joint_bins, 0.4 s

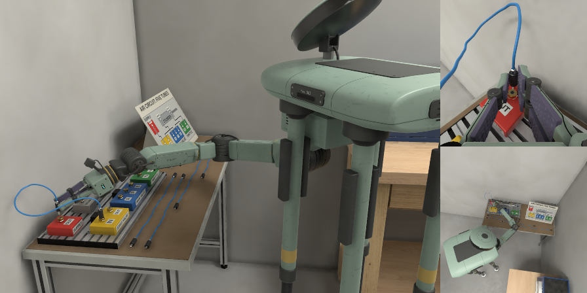R joints -15 79 -83 91 -115 28 14, 468 709 907, -13 93 -34, 99 14 1, 13. Torso joints 599. Base. Camera -723 735 1462, 86 -40 -33, -43 -90 -2

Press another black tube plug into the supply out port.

129 125 127 130 123 128 130 0 128 128 128 128
